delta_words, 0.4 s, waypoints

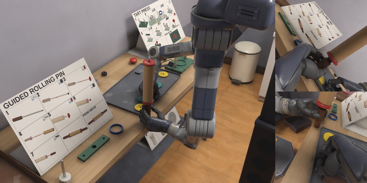R 77 902 1223, 23 96 -19, -65 0 -76, 17, tips 17 25 106, 17 70 107, 6 44 75, -10 40 66, -21 39 60. L 44 838 1090, -39 -13 91, 91 11 41, 20, tips 16 -28 125, 22 -63 126, 4 -62 125, -12 -61 121, -28 -59 109. Base. Camera 904, 0 57 82, 100 0 0

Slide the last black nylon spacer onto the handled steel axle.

R right 0 close 5t501505500i501495500m500500500r500500500l500500500 L down 3 near 1 tipaway 0 close 15t494469488i499519493m500506498r501504499l500502499 B500500500
